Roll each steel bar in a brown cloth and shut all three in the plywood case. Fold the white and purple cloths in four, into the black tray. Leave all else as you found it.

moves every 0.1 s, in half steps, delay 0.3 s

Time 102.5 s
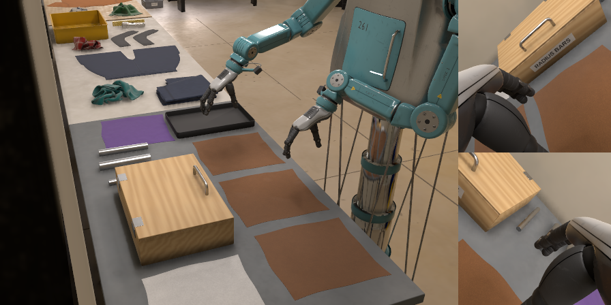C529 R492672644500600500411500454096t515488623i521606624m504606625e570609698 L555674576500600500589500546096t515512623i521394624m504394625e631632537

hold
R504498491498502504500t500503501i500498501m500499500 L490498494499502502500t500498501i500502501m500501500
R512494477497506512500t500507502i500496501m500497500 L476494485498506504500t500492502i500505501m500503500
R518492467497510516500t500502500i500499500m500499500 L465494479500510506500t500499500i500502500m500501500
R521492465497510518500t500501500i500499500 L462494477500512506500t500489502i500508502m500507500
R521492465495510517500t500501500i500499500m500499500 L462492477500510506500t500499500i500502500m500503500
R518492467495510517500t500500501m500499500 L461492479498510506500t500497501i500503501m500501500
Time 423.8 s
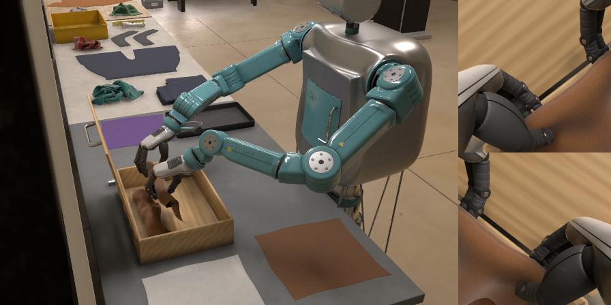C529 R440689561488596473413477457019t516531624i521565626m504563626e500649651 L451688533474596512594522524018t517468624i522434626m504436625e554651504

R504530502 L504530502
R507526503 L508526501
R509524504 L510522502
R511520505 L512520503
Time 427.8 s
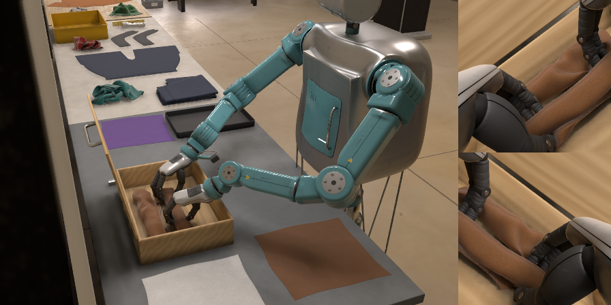C529 R452711565485595472414474457029t515525624i522569625m504569625e509663656 L463711537471595511594526524029t515475624i521431625m504431625e566665506

L500502500t499509500
Ri500501500
R500498500t500499501 L500500500
R502494501 L502496501
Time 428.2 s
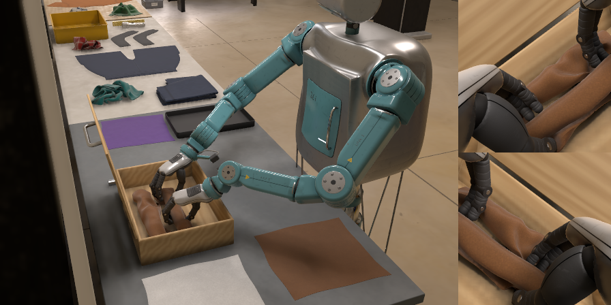C529 R452711565485595472414474457037t515520624i521572625m504572625e509663656 L462711537471595511594526524037t515479624i521427625m504427625e565665506

R501488503 L503490499t500504501
R501480503t500502500 L503480499t500500501e499490487
R501474503 L503472499t501495500
R502468505 L505468498t501494500
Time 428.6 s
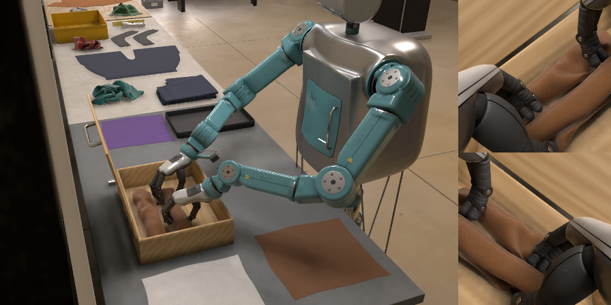C529 R452711565485595472414474457040t515518625i521573625m504573625e509663656 L462710537471595511594525524043t514484624i521427625m504427625e565665506

R502464505 L506464496
R504460506 L506460496
R506458507 L507456499
R505454509e488480514 L508454497
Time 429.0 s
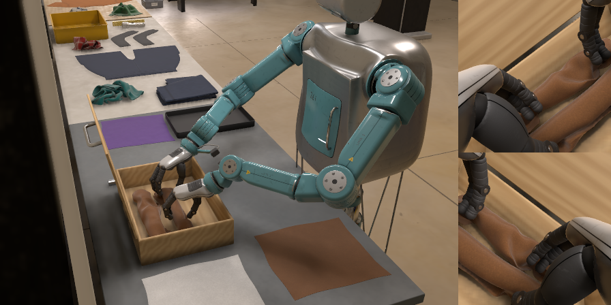C529 R452705566485595472414474457039t515520625i521573625m504573625e508661658 L463705537471595511594526524041t515482625i521427625m504427625e566663503

R504464506e487482510 L505464498
R501482503 L503482499
hold
hold
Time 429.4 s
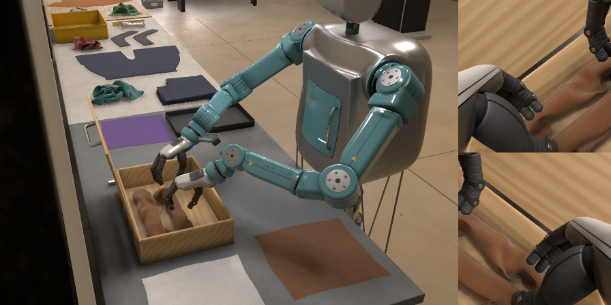C529 R453695568485595472414474457038t515520625i521573625m504573625e505657662 L465695536471595511594526524038t515480625i521427625m504427625e566660500

hold
R500482511504496500500t500499500i500502501m500502501 L507482499497502497500
R499466519510492498500t500497499i500503500m500503500 L513462495494502493500
R498460525510490496500t500497500m500503500 L518454493493502491500
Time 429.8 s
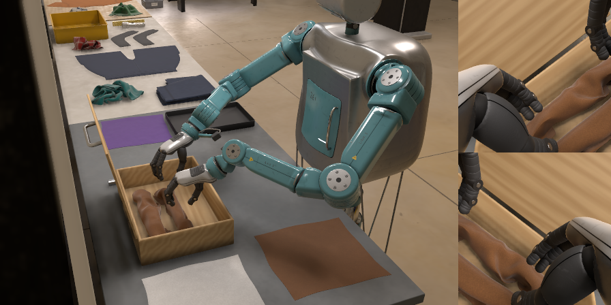C529 R453694568485595472414474457038t515520625i521573625m504573625e505657662 L465694536471595511594526524038t515480625i521427625m504427625e566660499

R497464529510490496500 L525460493494502489500
R494472530508488497500t500497500i500502500m500503500 L527470492494502489500
R493482532510488498500i500503500 L530480491495502491500t500501500m500499500e504480480
R493490536510480498500t500496500i500504500m500504500 L532490490495502491500
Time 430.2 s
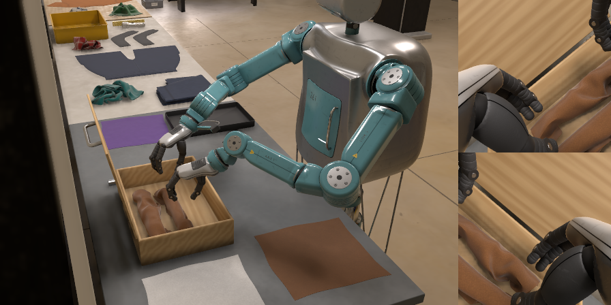C529 R453688573488597477416478451044t515518624i521576625m504576625e502651666 L469687535476597508595522522038t515480625i521427625m504427625e565655496

R493498538510472498500t500498500m500502500 L535496489497502492500i500499500m500499500
R489500541509470499500t500496500i500504500m500504500 L540500488499502493500
R489500543507468499500i500502500m500502500 L546500489499502493500t500501500i500498500m500499500
R490498546507468499500t501495500i500504500m500505500 L551500487498502490500
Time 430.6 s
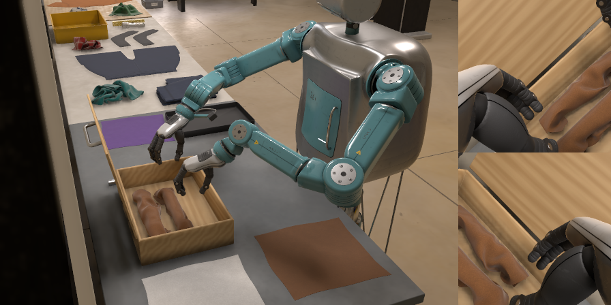C529 R452684579492598482421483441049t515515624i521579625m504579625e500647671 L475683533482598505596517520039t515480625i521427625m504426626e566653493

R488500549509468499500t501498500i500502500m500502500 L554500486498502490500t500502500m500498500
R486502553509468499500t500495500i500505500m500505500 L558500485499502493500i500499500m500499500
R486500553509468499500t500498500i500502500m500502500 L563500485499502493500t500502500i500499500m500499500
R486500555506468500500t500495500i500505500m500505500 L567500485497502492500i500499500m500499500
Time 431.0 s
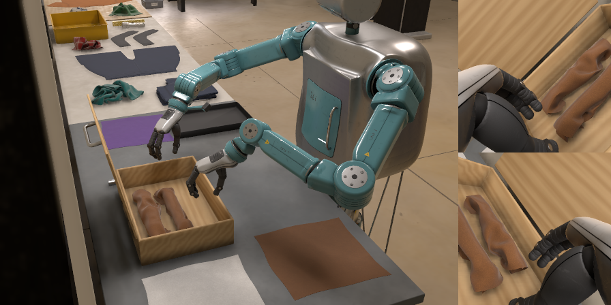C529 R450684588496599487436487424057t515511624i521582625m504583625e500642678 L484683530487599503598512519041t515481625i521425625m504425626e571652488

R484500558506468500500t500498500i500502500m500502500 L572500484497504492500t500502500i500498500
R483504562509468499500t500494500i500505500m500505500 L576502484499504491500i500499500m500499500e553480468
R482502564509468499500t500498500i500502500m500502500 L579500483499502491500i500498500m500498500e555474467
R481504566509468499500t500494500i500505500m500505500 L583500483498502490500i500499500
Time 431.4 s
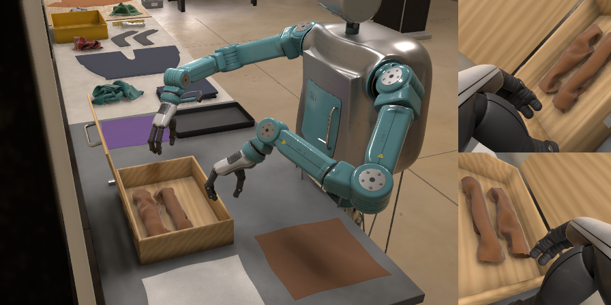C529 R447684600498600492456492411065t515507624i521587625m504587625e500638683 L498683527492600502598508517044t515483625i521424625m504424626e580651482

R482504564509470499500t500496500i500504500m500504500 L579500481497502492500
R488502538506482500500 L550500489
R496502514 L519500497
R499502502500498500500 L502502501501500498500
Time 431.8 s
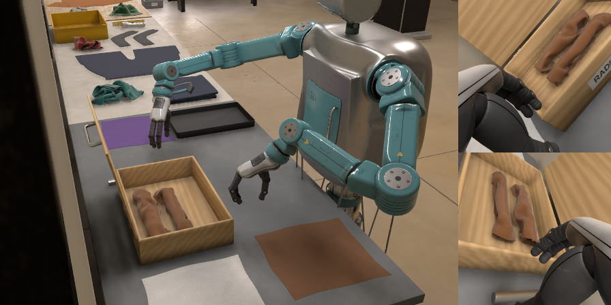C529 R443685616500600498481498402076t515501624i521592625m504592625e500636684 L517683523498600500599502514048t515484625i521422625m504421626e596645474

hold
hold
hold
hold
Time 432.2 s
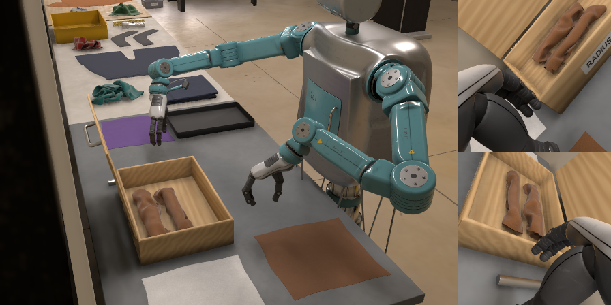C529 R442685619500600499487499401080t515499624i521594625m504594625e500636684 L522683522500600500599500514048t515484625i521422625m504421626e598644474

R499500502502502501500 B500500501
R500500504 B500499503
R501500507 B500499504
R500500511500502500500 B500499505
R502500512 B499499506
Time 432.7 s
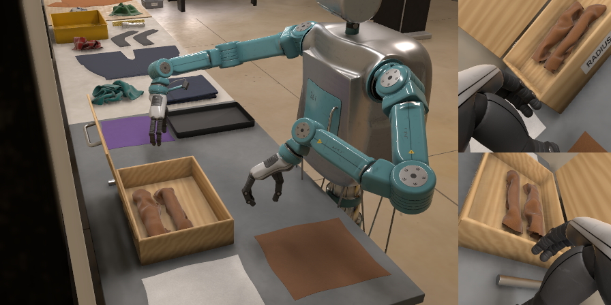C529 R442685619500600500486500401080t515499624i521594625m504594625e500636684 L522683522500600500599500515048t515484625i521422625m504421626e598644474

R503500514500504500500 B499499507
R503500519e506492518 B499498508
R503500519500504500500 B499498510
R502500520500504500500 B499498511
